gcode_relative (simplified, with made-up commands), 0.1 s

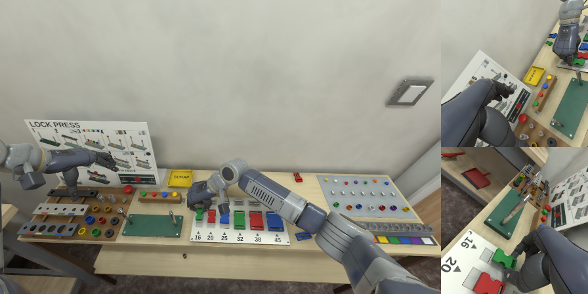R 445 94 840, 0 0 -100, -2 100 0, 9, tips 15 31 124, 15 65 125, 7 45 63, -10 42 56, -22 41 51. L 408 367 1044, 0 0 -100, -87 50 0, 96, tips 15 12 123, 21 -106 124, 4 -106 125, -13 -107 122, -28 -104 102. Base. Camera 115 5 1482, 71 3 -70, 5 -100 0

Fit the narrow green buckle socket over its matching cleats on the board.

T1 G91 G1 X0.7 Y0.3 Z-2.9 A0.4 B0.1 C-0.5 S0.0
